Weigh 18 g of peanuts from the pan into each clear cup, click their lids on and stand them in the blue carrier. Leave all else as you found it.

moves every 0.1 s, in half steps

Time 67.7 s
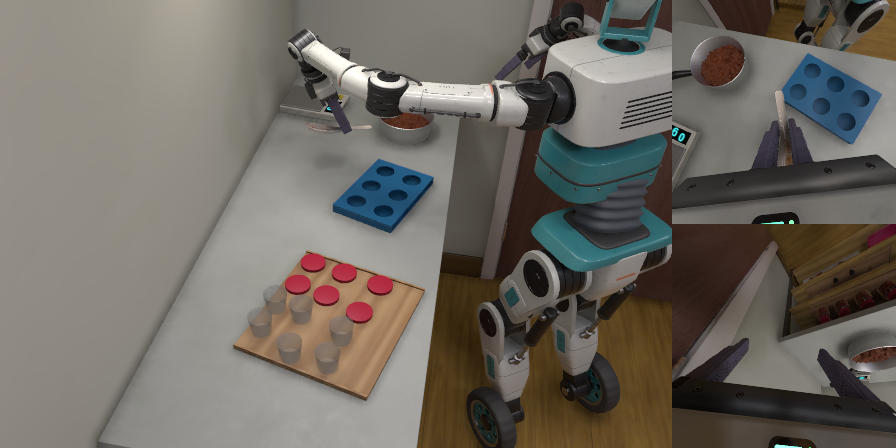C539 R634737720464582544422500437128e723720690 L507740642541591507518500402018e526680578

B500500445
L499500498 B500500452
R498500501 B500500460
B500500468
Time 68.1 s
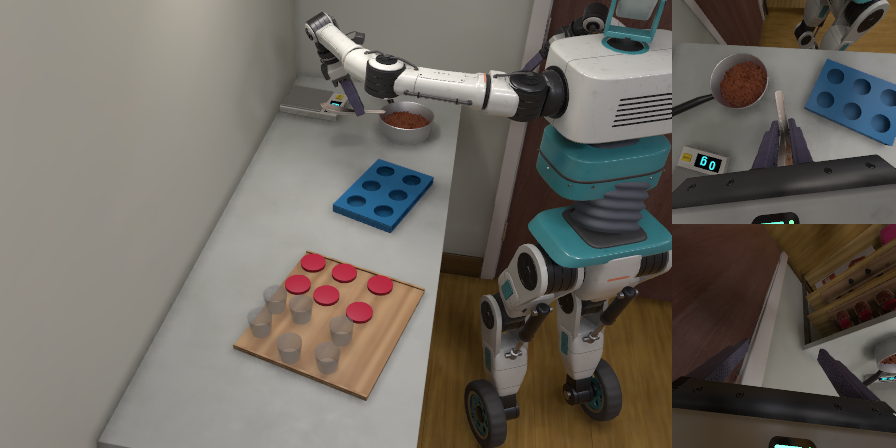C539 R656737723472582550413500450128e738720680 L518740666541591501502500400018e526680599

R498500499 B500500476
L499500498 B500500485
R498500499 L499500496
B501500503
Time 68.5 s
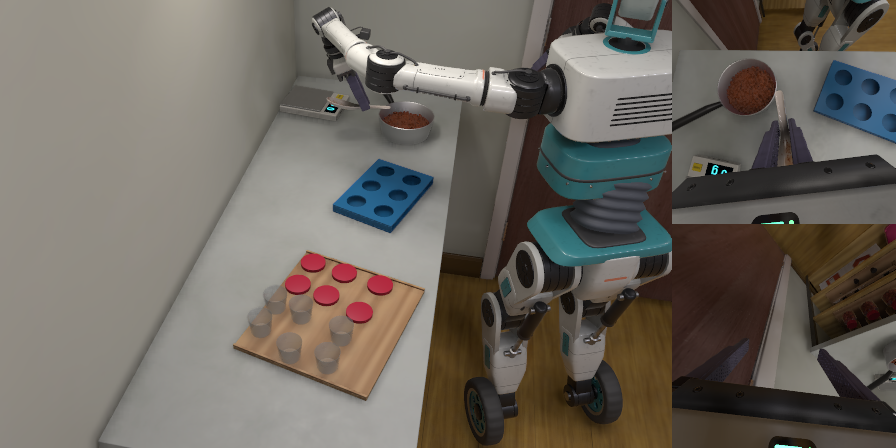C539 R661737723474582551411500454128e742720676 L521740672541591499498500400018e527680605

B503500513
L499500502499500498500 B505500523
L498500501 B507500532
R498500501500498500500 B508500541
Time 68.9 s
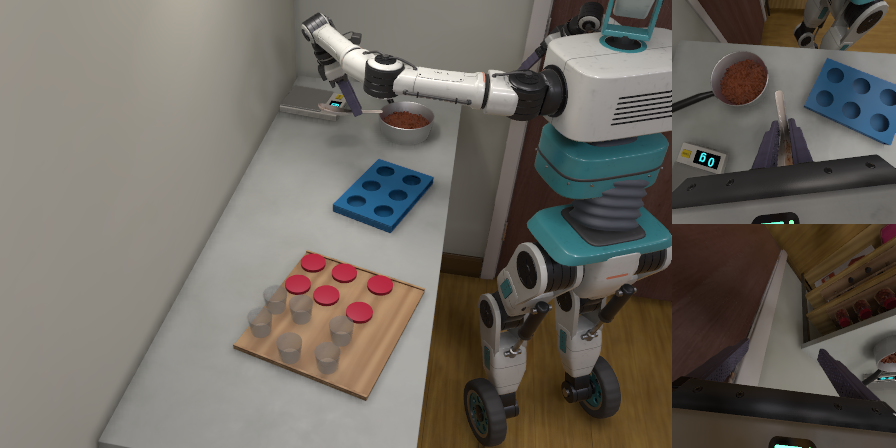C539 R649737725470582548415500447128e735720683 L514740662542591502506500400018e526680599

L499500496 B510501549
R498500501 B512501557
B513501563
B514501569
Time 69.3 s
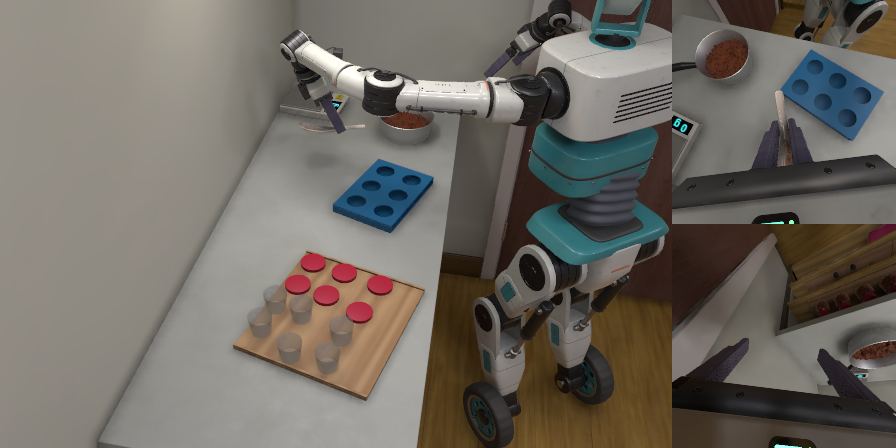C539 R626737726462582543425500434128e717720698 L503740642541591509521500402018e524680579

B515501573
L499500498 B516501576
B516501578
R499500498 B516501579
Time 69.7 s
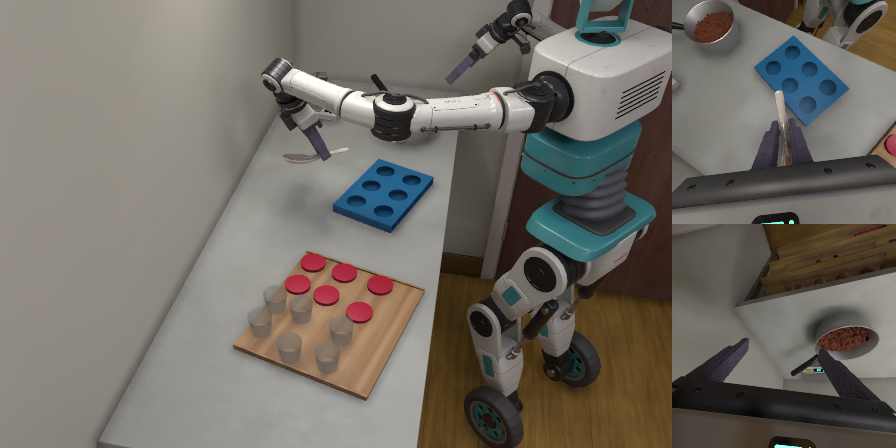C539 R593737720454582533442500418128e687720714 L492740610538591518543500410018e528680554

B516501579
B516501577
B516501574
B515501570
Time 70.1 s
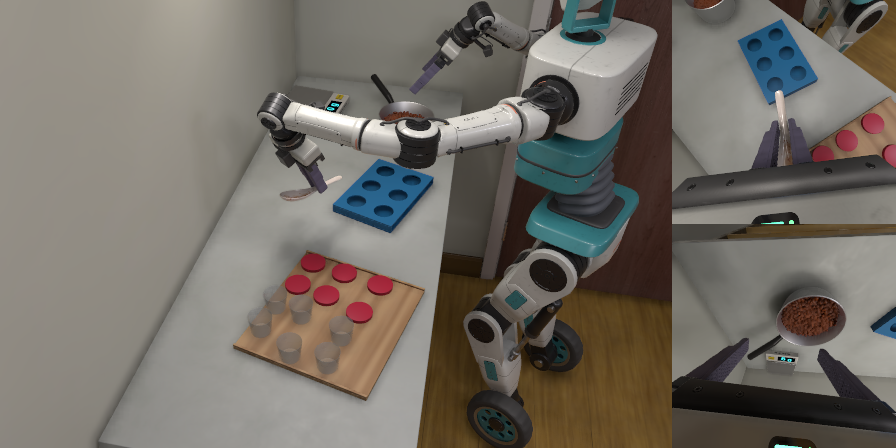C539 R558737704447582520466500406128e654720723 L490740572532591528565500424018e537680529

B513501565
B512501558
B510501551
R501500502 L499500502 B509500543
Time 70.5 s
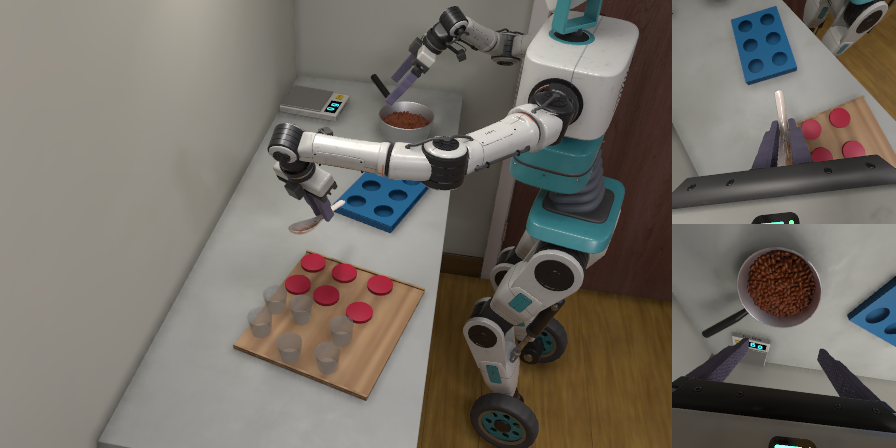C539 R538737689444582510482500402128e628720724 L493740547527591533578500437018e548680512

B507500535
B505500525
R502500501 L501500502 B503500515
R503500503 L501500502 B501500506
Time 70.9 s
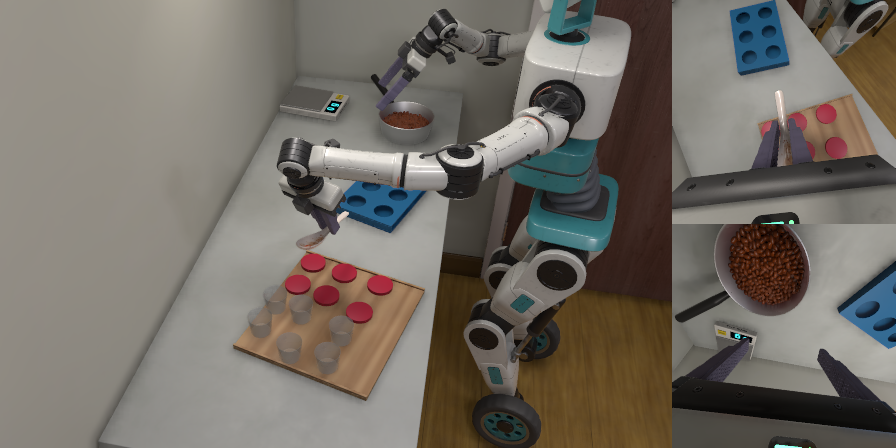C539 R531737682443582507489500401128e616720723 L496740538525591535581500442018e554680506

hold
hold
L500500500
hold
hold
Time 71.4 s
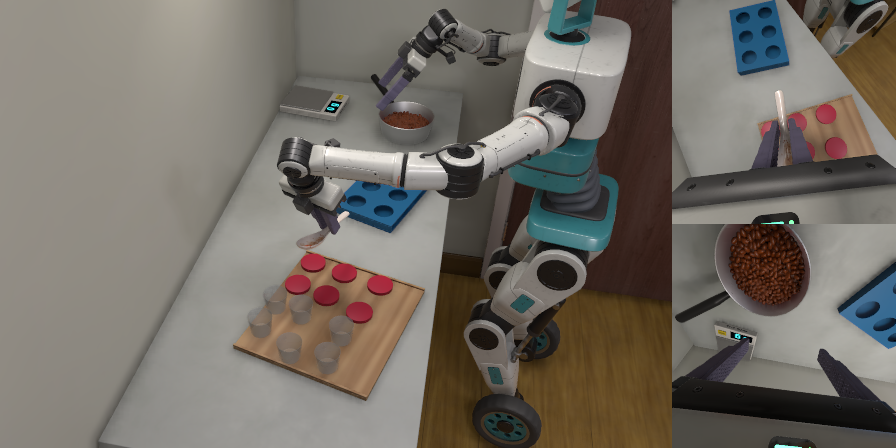C539 R532737683443582506489500401128e617720723 L496740538525591534582500442018e554680505

R503500495496500499496 L507500510502502499500
R505500490491498496482 L515498523503504497500
R510500483483498492500 L527496542505508494500
R514500475476496488460 L539496564508514493500
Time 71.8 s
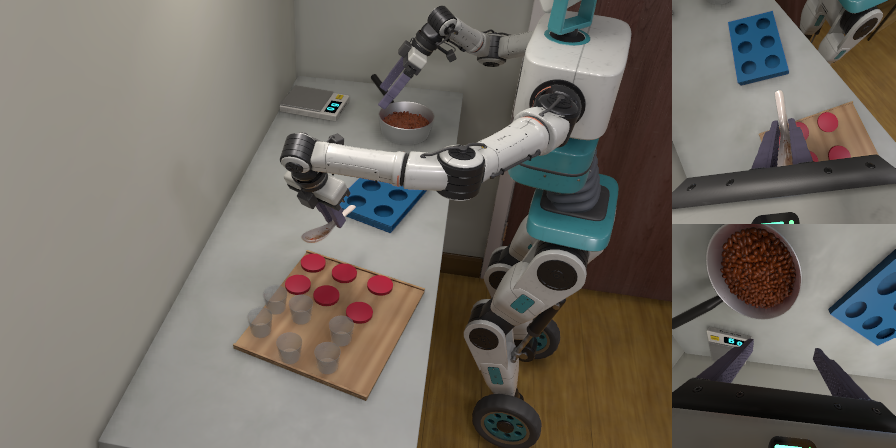C539 R533737680446584500490493401111e617721723 L499740543528589535579499439018e554680505

R521500465466494483500 L550496579510516493500
R526498455458494479468 L554494586512518490500
R530498447449492475500 L555492588512518490500
R535496442442492473460 L555494590512518490500
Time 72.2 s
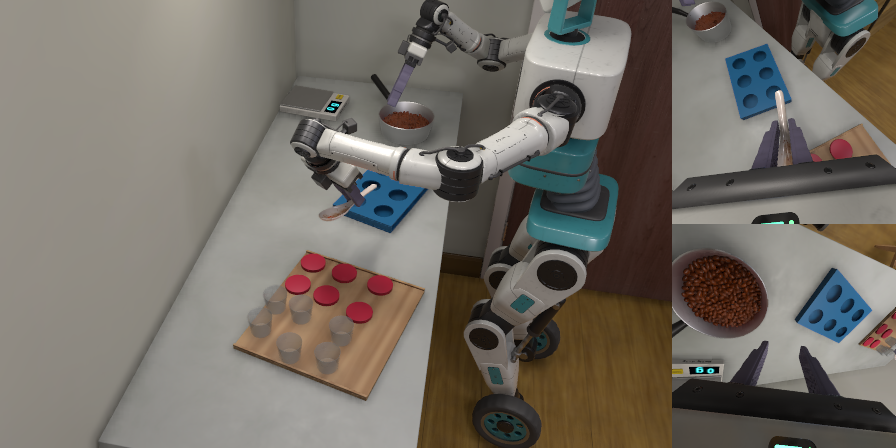C539 R539737669462586465491459409047e618723722 L512738564539584538569500428018e554682506

R538492437439492470500 L557494589514518490500e486500517
R537490435439490470500 L557494588513518488500e483496522
R538488437439490470500 L555492588512518490500
R538486439439492468500 L555492588512518490500
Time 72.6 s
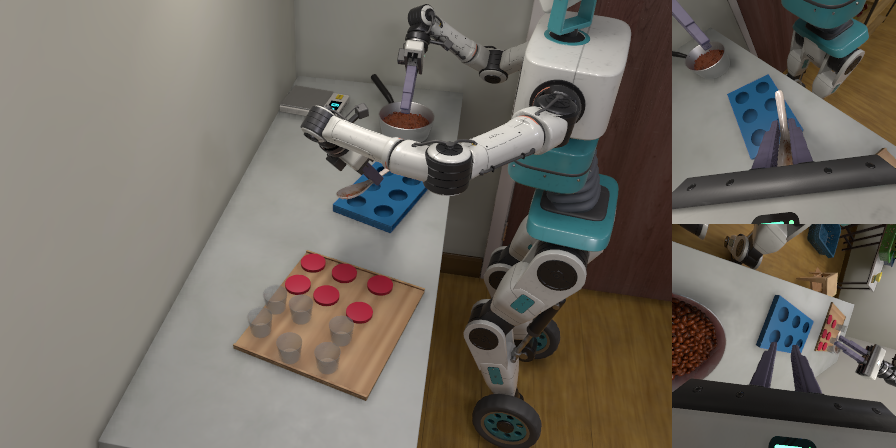C539 R548734655484566427483425436027e619731717 L525737584551577538558502419018e550682510

R537484441439492468500e511546459 L557492588512518490500
R534484444441492469500 L555494588514518490500
R532484451448492473500 L555494588512518490500
R528486461455492476500 L555494588512518490500
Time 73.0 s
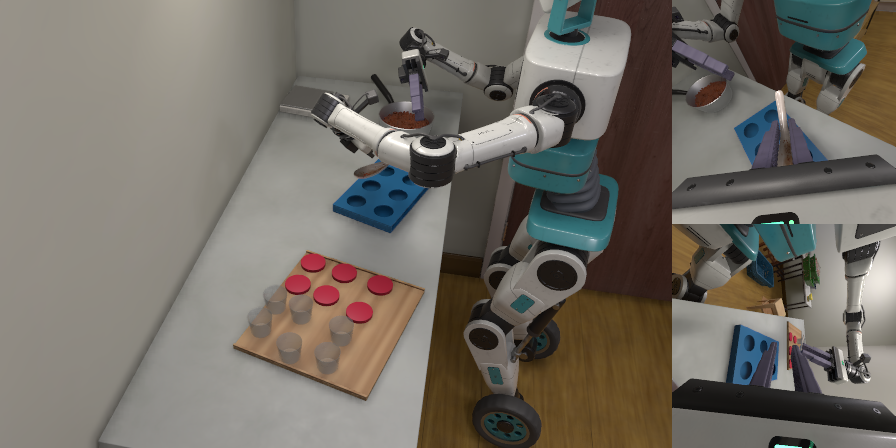C539 R554731645499536407468411466027e622740708 L535736601560571537548505412018e544684519

R520488469463494482500 L554492586512518490500e472506554
R516490475471496486500 L554494584512518490500e475506557
R510494485480498489500 L550494577512516492500e478508554
R506496492490498495500 L543494569510512493500e482514553
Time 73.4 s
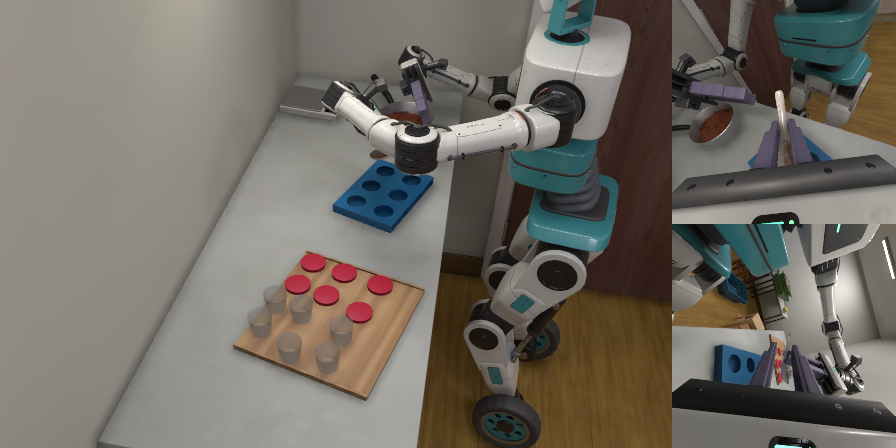C539 R558729640506512401458410486027e625746702 L548734621571562533535510407018e538685532

R503498495495498497500e500502492 L531496549507510494500e488510539
L519498528505506496500
L508500512
R500498500
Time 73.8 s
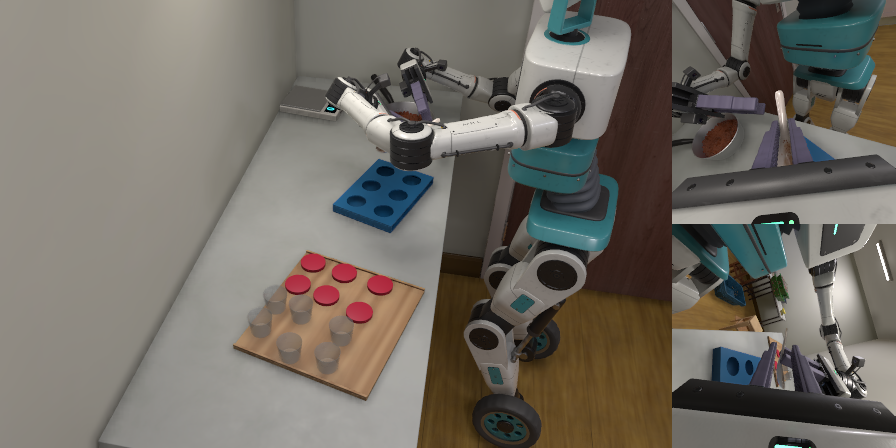C539 R558729639506511401457410487027e625746701 L552734627574559533532512406018e536687538

hold
hold
R501502489
R502504477502500499500
R503504460
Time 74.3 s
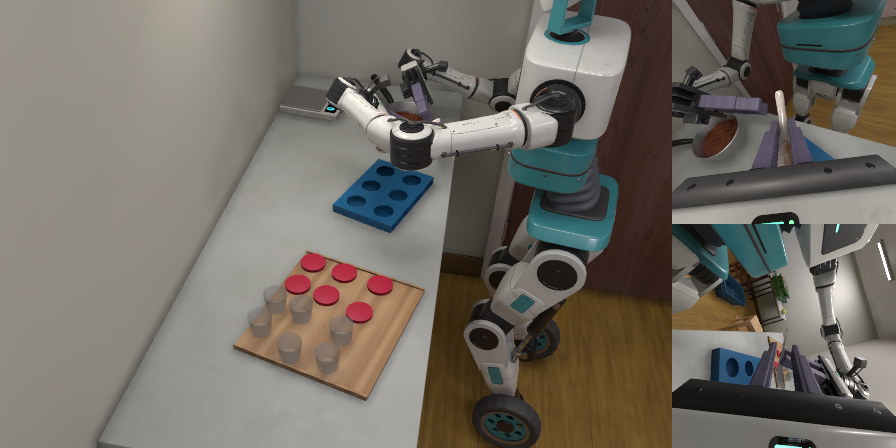C539 R559729637506512401457411487027e625746700 L552734627573560533532512406018e536687538

R504506449502500501500
R503508447
R502506451
R501504462
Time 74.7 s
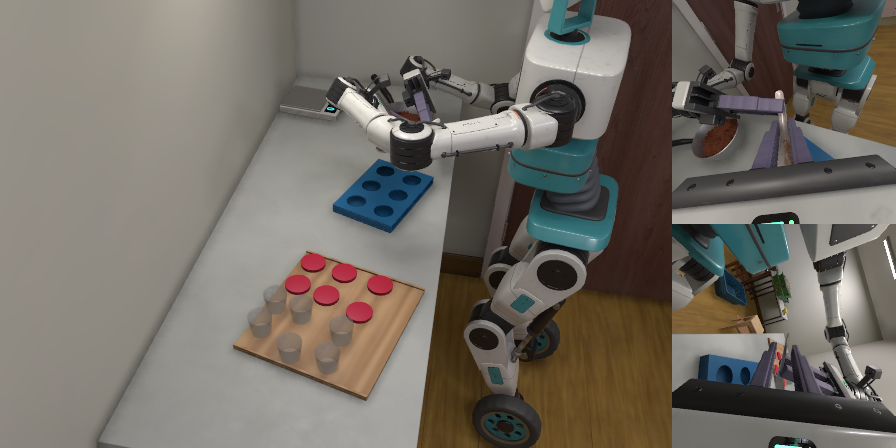C539 R559731626506513401458411486027e625748696 L552734627573560533532512406018e536687538

R500502473
R502502487
hold
hold
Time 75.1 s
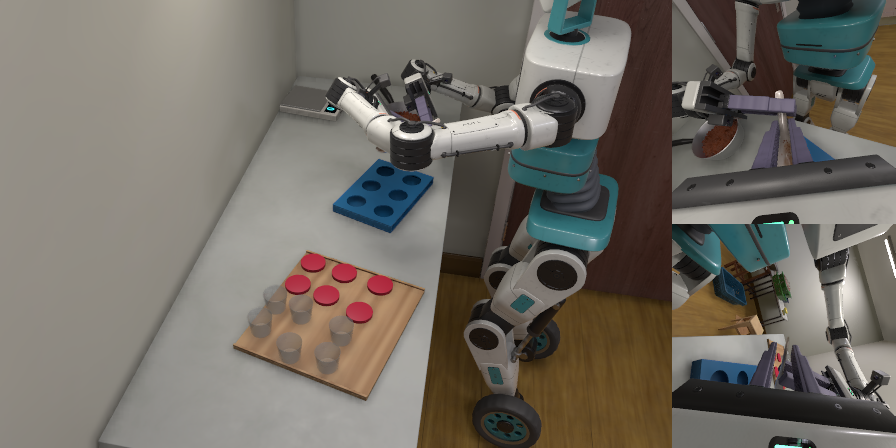C539 R560731622506513401458411486027e625749695 L552734627573560533532512406018e536687538

R498500501500500500473
hold
hold
hold
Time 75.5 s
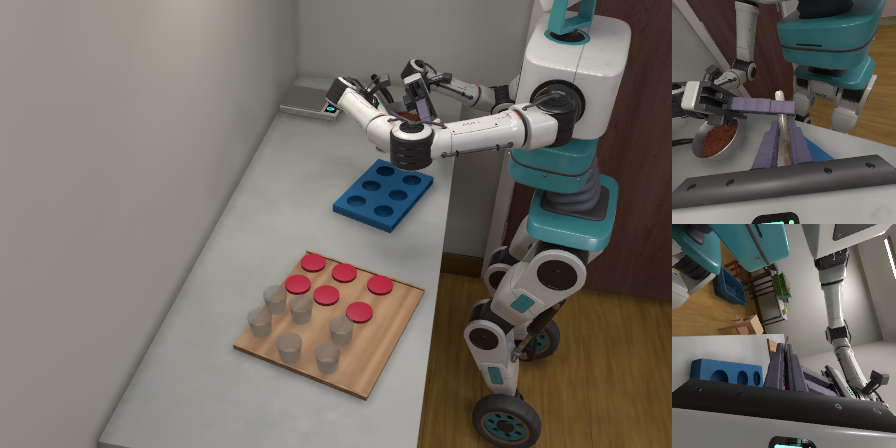C539 R559731622506513401458410486004e625749695 L552734627573559533532512406018e536687538

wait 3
L500498500498500501500
hold
hold
L500500500
L500500500500500500514
hold
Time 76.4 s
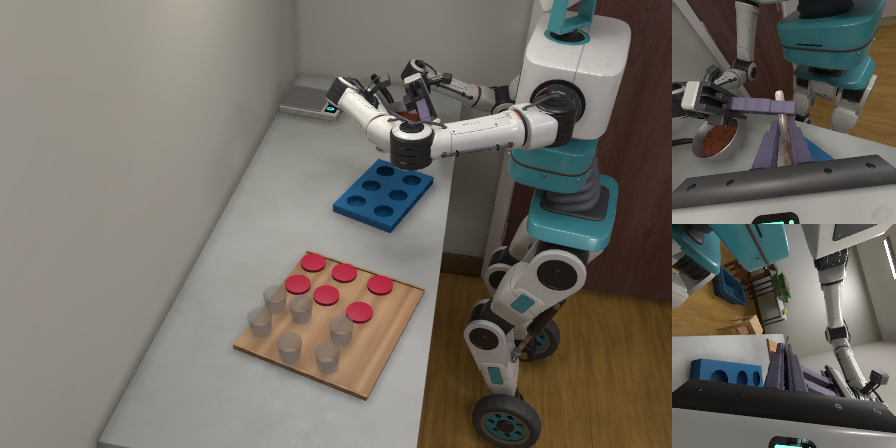C539 R559731622506512401458410486003e625749694 L552734627573560533532512406018e536687538

hold
hold
hold
hold
L499500498
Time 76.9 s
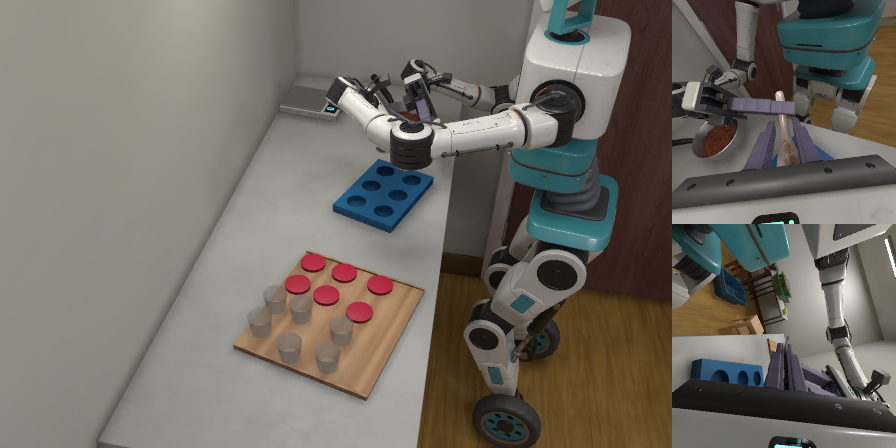C539 R559731622506513401458411486003e625749695 L552734627573560533532512406032e536687538

L493494496
L484488494
L471476488
L460466483
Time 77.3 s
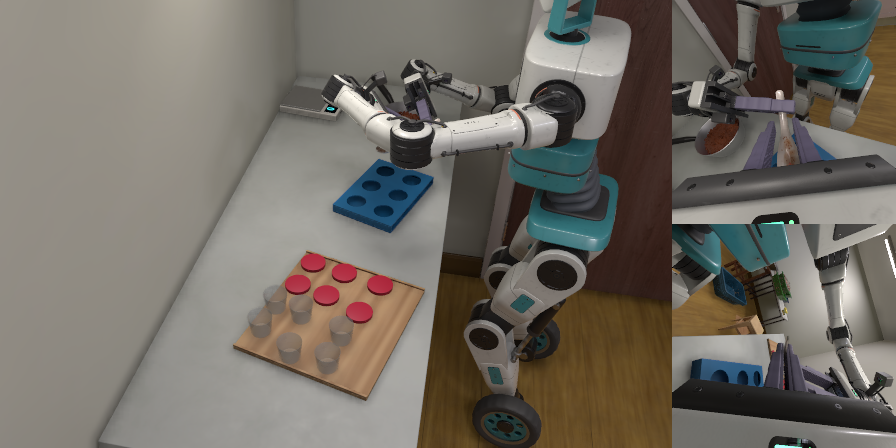C539 R559731622506513401458411486003e625749695 L548731625573560532532512406032e536686538

L455462480
L457466481
L466474485
L479484492
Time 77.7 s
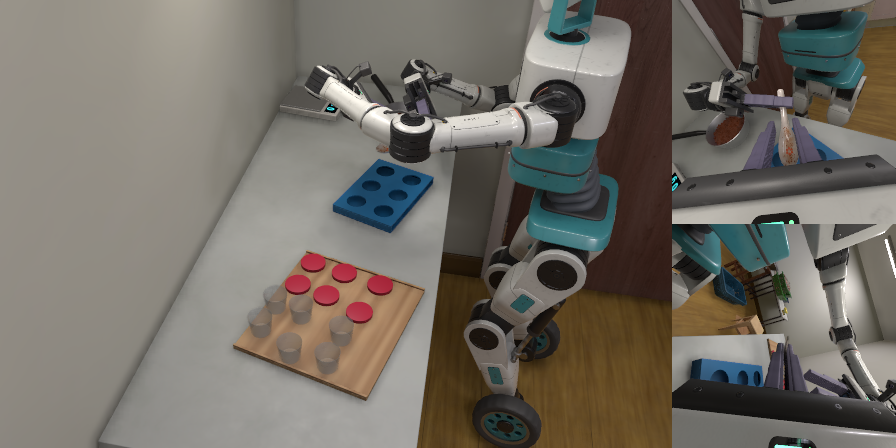C539 R559731622506513401458411486003e625749695 L539724621573560533532512406032e536683539

L491492496
hold
hold
hold
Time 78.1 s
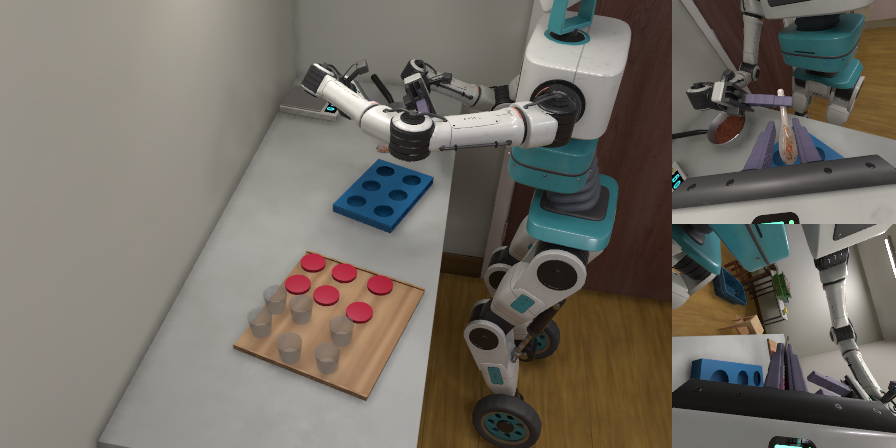C539 R559731622506513401458411486003e625749695 L538722620573560533532512406032e536683540

R504498505499504496500 L500500500500500500534
R508496514498508494500e523510502
R514490527497516488500e542516509
R521486538497522482500e559516518
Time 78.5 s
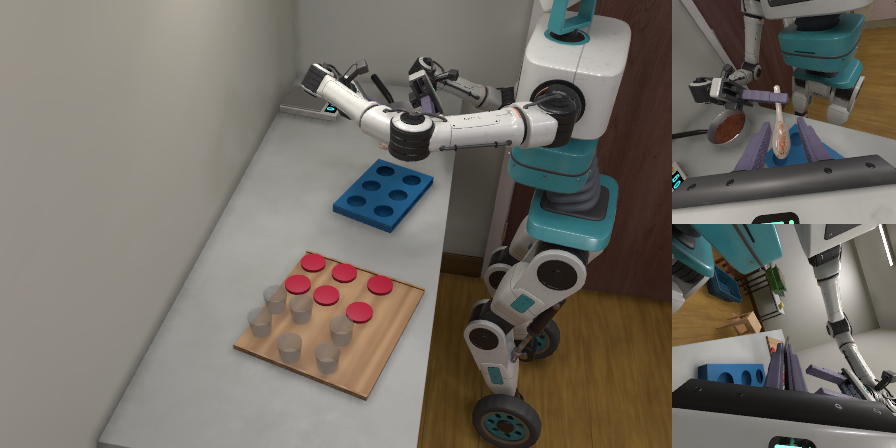C539 R562730626498511401450414491003e630751696 L538722620573560533532512406059e536683540

R525482549496528478500
R525480557495532474500
R520480563492534473500
R517480566493534475500
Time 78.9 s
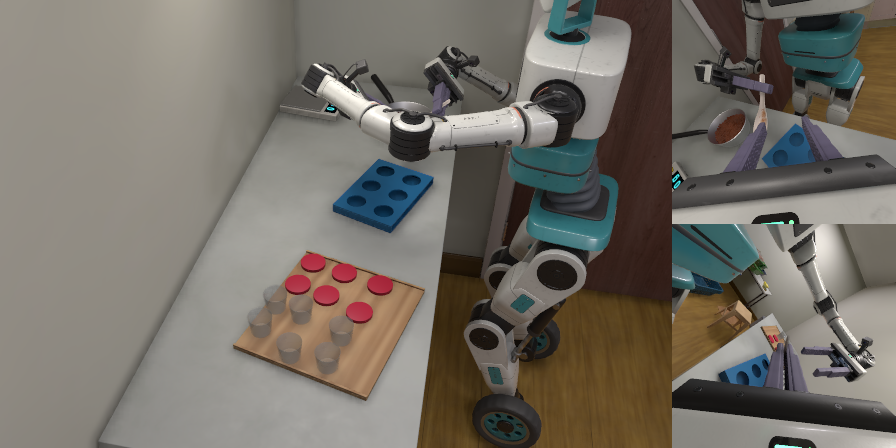C539 R567725639475510404435425509003e648753702 L538722620573560533532512406066e536683540

R513482567495534474500e571496521
R510484570494534473500e566492518
R506484571492534473500e562488519
R503486574492534473500e557484523
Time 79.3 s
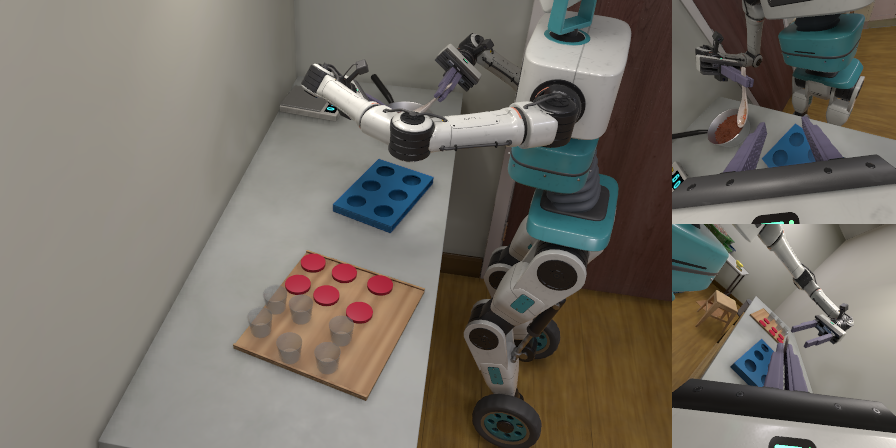C539 R569722655452513413426440531003e664751707 L538722620573560533532512406066e536683540

R500488577495534474500e550480523
R498490580495534474500e544478523
R499492573495530476500e537478520
R497496561496526480500
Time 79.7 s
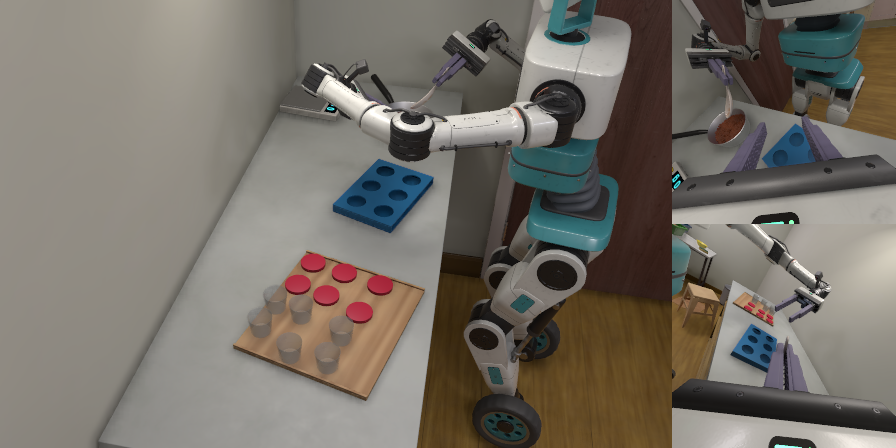C539 R568720670437520425426454549003e673746712 L538722620573560533532512406066e536683540

R496498543498518486500
R497498526498510492500 L500502500
R498500513
hold
